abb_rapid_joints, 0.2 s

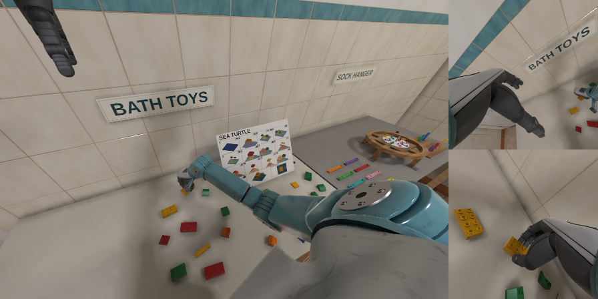R joints 32 17 -21 80 21 -64 4, 573 -206 49, 0 0 -100, 97 23 0, 25, tips 16 28 124, 23 68 125, 6 68 124. L joints 122 -5 -57 62 64 -114 59, 472 -32 598, 0 0 -100, -100 0 0, 96, tips 15 12 123, 21 -106 124, 4 -106 125. Torso joints 385. Base. Camera 111 -54 634, 61 -50 -62, -63 -77 0
T_ROB_R: MoveAbsJ [31.7,16.6,-21.3,80.0,21.4,-63.7,4.2], vmax, fine, tool0;
T_ROB_R: g_MoveTo 25.4;
T_ROB_R: Set_thumb [15.9,27.7,123.7];
T_ROB_R: Set_index [23.1,68.3,125.1];
T_ROB_R: Set_middle [6.3,67.9,124.5];
T_ROB_L: MoveAbsJ [121.9,-4.8,-57.2,62.0,64.2,-114.0,58.5], vmax, fine, tool0;
T_ROB_L: g_MoveTo 96.0;
T_ROB_L: Set_thumb [15.2,12.0,123.1];
T_ROB_L: Set_index [21.2,-105.7,124.2];
T_ROB_L: Set_middle [4.1,-106.2,125.3];
Set_torso [384.6];
Set_base [0.0,0.0,0.0];

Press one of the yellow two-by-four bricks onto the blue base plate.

T_ROB_R: MoveAbsJ [22.6,22.8,-16.2,96.4,23.3,-70.5,6.2], vmax, fine, tool0;
T_ROB_R: g_MoveTo 10.8;
T_ROB_R: Set_thumb [18.9,59.0,111.3];
T_ROB_R: Set_index [21.4,52.1,120.5];
T_ROB_R: Set_middle [5.3,52.8,118.3];
T_ROB_L: MoveAbsJ [121.7,-4.7,-57.2,62.2,64.2,-114.0,58.6], vmax, fine, tool0;
